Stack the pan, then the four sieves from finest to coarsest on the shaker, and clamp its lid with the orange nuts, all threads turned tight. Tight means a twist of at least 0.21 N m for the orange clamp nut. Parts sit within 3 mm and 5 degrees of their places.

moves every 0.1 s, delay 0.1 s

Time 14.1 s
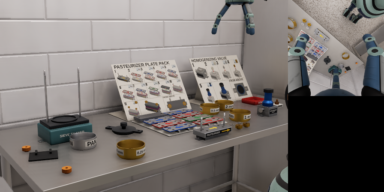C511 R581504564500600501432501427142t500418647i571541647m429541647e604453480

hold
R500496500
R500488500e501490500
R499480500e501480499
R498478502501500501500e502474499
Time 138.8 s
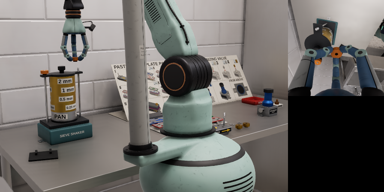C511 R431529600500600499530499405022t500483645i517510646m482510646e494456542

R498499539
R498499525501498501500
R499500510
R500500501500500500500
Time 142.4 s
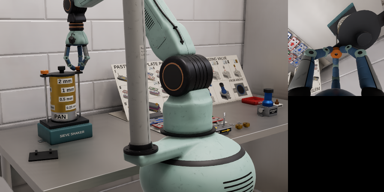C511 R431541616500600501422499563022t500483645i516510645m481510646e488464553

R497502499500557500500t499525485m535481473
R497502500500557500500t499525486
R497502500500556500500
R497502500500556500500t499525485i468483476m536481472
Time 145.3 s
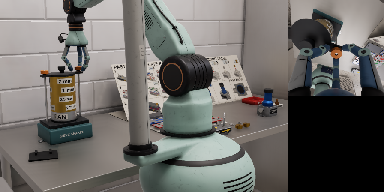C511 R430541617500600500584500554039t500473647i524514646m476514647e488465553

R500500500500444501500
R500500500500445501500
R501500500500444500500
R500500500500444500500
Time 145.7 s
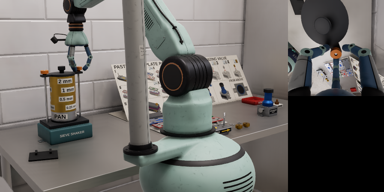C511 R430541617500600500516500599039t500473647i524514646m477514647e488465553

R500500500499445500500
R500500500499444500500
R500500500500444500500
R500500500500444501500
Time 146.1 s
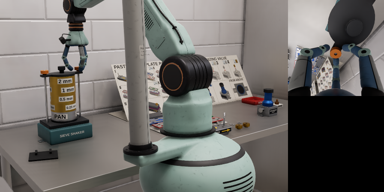C511 R430541617500600500437500578039t500473647i524514646m477514647e488465553

R500500500499444501500
R500500500499445500500
R500500500500444500500
R500500500500444500500
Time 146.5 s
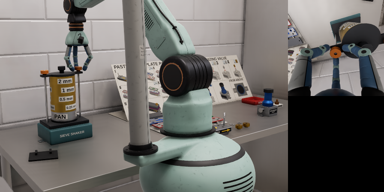C511 R430541617500600500400500506039t500473647i524514646m477514647e488465553

R500500500500444500500
R500500500500445501500
R500500500500445501500
R500500500500445500500
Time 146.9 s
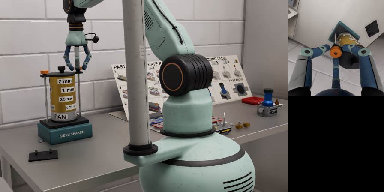C511 R430541617500600500429500430039t500473647i524514646m477514647e488465553

R500500500500444500500
R500500500500444500500
R500500500500443500500
R500500500499449500500
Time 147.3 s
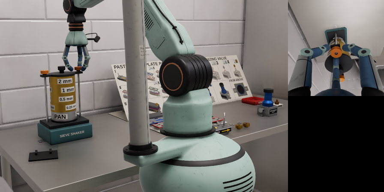C511 R430541617500600500504500400039t500473647i524514646m477514647e488465553

R500500500499467500500
R500500500500488500500
hold
hold
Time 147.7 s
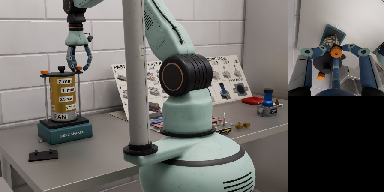C511 R430541617500600500552500414039t500473647i524514646m477514647e488465553

R500500500500502500500t500506500i496497501m505497500
R500500500500504500500i492495501
R500500500500504500500t500506500i496498500m505497500
R500500500500503500500t500505500i495497500m505497500
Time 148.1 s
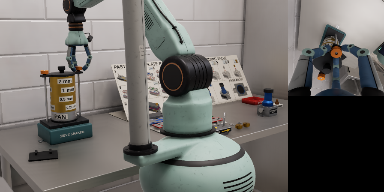C511 R430541617500600500549500413031t500477647i521512647m480512647e488465553

R500500499500503500500t500508496i489494494m510494495
R500500499500507500500t500515492i479488488m520489488
R501500500500525500500t500517490i477487485m521488486
R501499500500545500500t500516492i478489487m519489488
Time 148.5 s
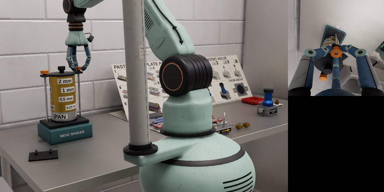C511 R430541617500600500543500410024t500480646i518510647m483510646e488465553

R501499500500554500500t500519490i475487484m522487485
R500499499500555500500t500524486i469484477m529484479
R500499499500556499500t500528484i465481473m532482475
R501498499500556499500t500530481i464480470m535482472
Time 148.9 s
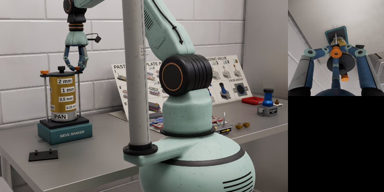C511 R430542617500600500472500404023t500480646i518509646m484509646e488465553

R500498499501556500500i463480469m535482471
R500498499501555500500i464479470
R500498498500555500500
R500498498500555500500
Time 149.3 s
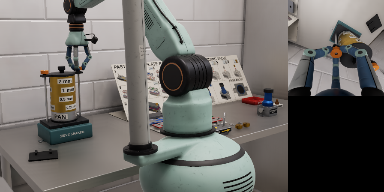C511 R430542617500600500410500457022t500481645i517510646m484508645e488465553

R500498498500555499500
R499498498500555499500
R499498498500556500500
R499498498500556500500
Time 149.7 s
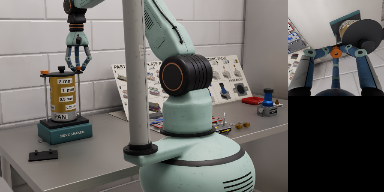C511 R431542617500600500407500537022t500481645i517510646m484508645e488465553

R499498498500555500500
R498498499500555500500
R498498499500556500500
R498498499501555500500
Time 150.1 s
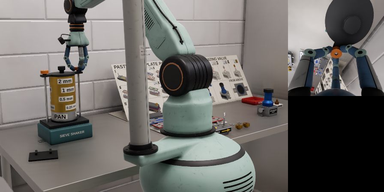C511 R431542617500600500465500594022t500481645i517510646m484509645e488465553

R498498499501555499500
R498497499500556499500i464478469m536482471
R498497500500555500500
R499498500500556500500
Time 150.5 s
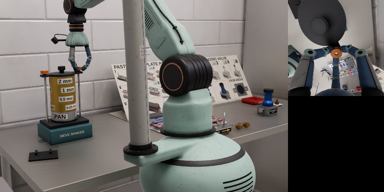C511 R431542617500600500545500589022t500481645i518510646m484509645e488465553

R499497500501556500500
R499497500501556500500
R499497500500556500500
R499497501500555500500
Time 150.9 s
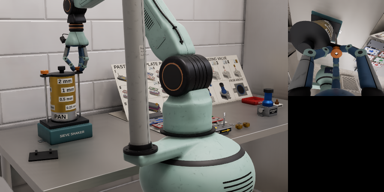C511 R430542616500600500596500526022t500481645i518509646m484509645e488464553

R499497501500555500500
R500497500501553500500
R500497500500533500500
R500497500500512500500
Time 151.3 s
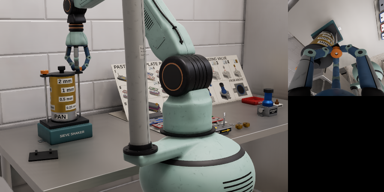C511 R430542617500600500586500448022t500481645i518509646m484509645e488465553

hold
hold
R501497500500498500500t500523487i470484479m528486480
R501497500500497500500t500508497i488494495m511495495
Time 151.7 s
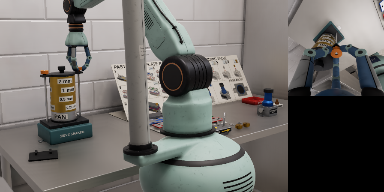C511 R430542617500600500580500440022t500481645i518509646m485509645e488465553

R500497500500497500500t500499500i501500500m499500500
R501498500500493500500t500497500i503501500m498501500
R501499500500474500500t500496499i504501499m497502499
R500500500500455500500
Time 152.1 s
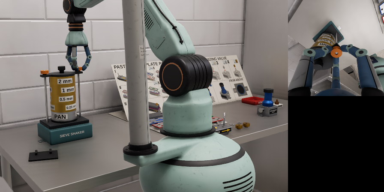C511 R430541617500600500584500445027t500479646i520511647m482510646e488465553

R500500500499446500500t500498500i502501500
R500500500499444501500m498502501
R500500500500444501500t500498501i501502501m497501501
R500500500500445500500t500498501m497501501
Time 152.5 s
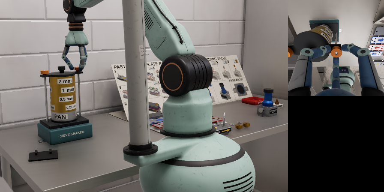C511 R430541617500600500599500517033t500476645i523512646m480512645e488465553

R500500500500444500500t500498501
R500501500499444501500
R500500500499445501500
R500500501500445500500t500499500
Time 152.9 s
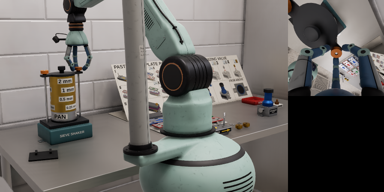C511 R430541617500600500554500584037t500474646i523513647m477513646e488465553

R500500500500443500500
R500500500500444500500
R500500500500444501500
R500500500500444501500
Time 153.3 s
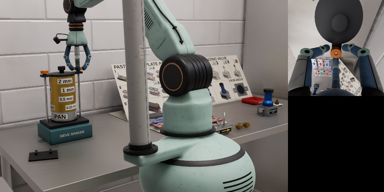C511 R430541617500600500474500597037t500473646i523513647m477513646e488465553

R500500500500444500500
R500499500500444500500
R500500500499444500500
R500500500499445500500
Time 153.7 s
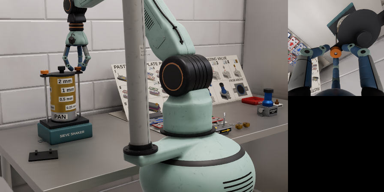C511 R430541617499600500411499545037t500473646i523513647m477513646e488465553

R500500500500444500500
R500500500500444501500
R500500500500445501500
R500500500500444500500
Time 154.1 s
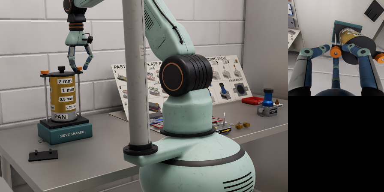C511 R430541617500600500407500464037t500473646i523513647m477513646e488465553

R500500500500444500500
R500500500500443500500
R500500500500444500500
R500500500500445501500
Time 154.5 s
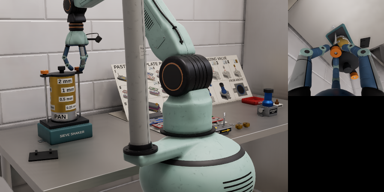C511 R430541617500600500464500407037t500473646i523513647m477513646e488465553

R500500500500444501500
R500500500500448500500
R500500500500467500500
hold
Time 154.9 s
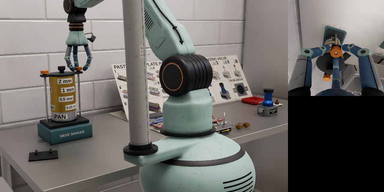C511 R430541617500600500544500410037t500473646i523513647m477513646e488465553

hold
hold
R500500500500502500500t500504500i495498500m504498500
R500500500500503500500
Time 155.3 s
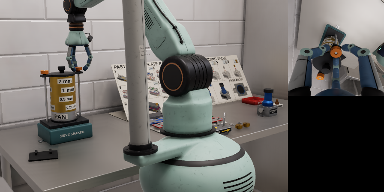C511 R430541617500600500552500415037t500473646i523513647m477513646e488465553

R500500500500503500500t500504500i495497500m504498500
R500500500500503500500t500504500i495497500m504498500
R500500500500504500500t500504500i499499499m504498500
R499500500500507500500t500501500i498499499m501500500
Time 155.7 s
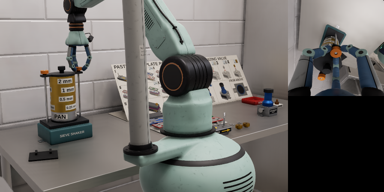C511 R431541617500600500549500413028t500478646i519511647m481511646e488465553

R499500500500525500500t500512495i482490491m515491492
R500500500500545500500t500521489i471484481m526484482
R500500500500553499500i471484481
R500499501500555499500t500522488i470484479m526483481
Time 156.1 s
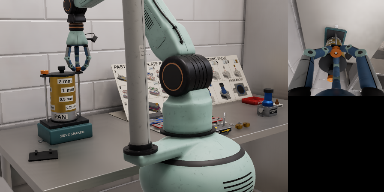C511 R430541617500600500513500401023t500480646i518510647m484511646e488465553

R500499500500556500500t500525486i468482476m529481478
R500499500501555500500t500528483i464480472m532479474
R500499500500555499500i464480471m532479473
R500499500500555499500
